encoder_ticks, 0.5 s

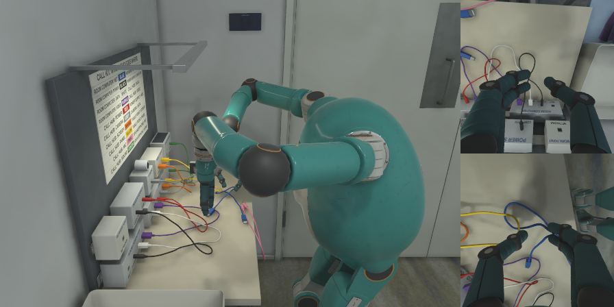R joints 90 70 -82 128 85 -77 -84, 365 -188 66, 0 0 -100, -95 30 0, 32, tips 0 -24 147, 12 25 148, -12 26 149. L joints 101 68 -73 116 100 -88 -19, 424 169 183, 3 0 -100, 0 100 0, 21, tips 0 20 145, 12 -19 146, -12 -18 146. Torso joints 461. Base. Camera 339 1010 682, 2 -93 -38, -100 -2 -1
3067,2848,1121,3508,3020,1177,1091,32,0,-24,147,12,25,148,-12,26,149,3202,2820,1216,3369,3183,1048,1829,21,0,20,145,12,-19,146,-12,-18,146,461,0,0,2048

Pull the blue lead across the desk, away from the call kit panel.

3079,2850,1120,3509,3033,1173,1089,23,0,-21,146,12,23,147,-12,20,147,3202,2820,1216,3369,3183,1048,1829,21,0,20,145,12,-19,146,-12,-18,146,461,0,0,2048
